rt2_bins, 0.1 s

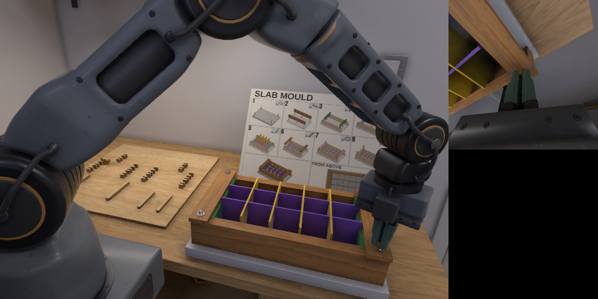R 310 -457 125, 0 0 -100, -42 -91 0, 3. Base. Camera -173 -314 463, 88 26 -39, 29 -96 1

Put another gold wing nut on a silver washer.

0 128 128 129 128 128 107 255 128 128 128
